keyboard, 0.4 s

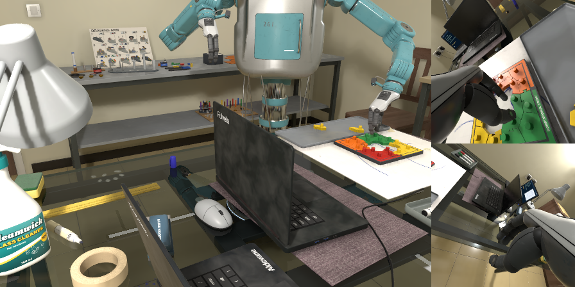R -13 179 1293, 0 100 0, 9 0 -100, 31, tips 15 24 124, 24 70 125, 6 70 125. L 560 417 1174, 0 100 0, 71 0 70, 12, tips 14 -28 125, 15 -66 126, 6 -44 74. Base. Camera 469, 0 37 93, 100 1 0

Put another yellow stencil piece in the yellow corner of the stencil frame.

L> a5 f3 w85 k1 e9
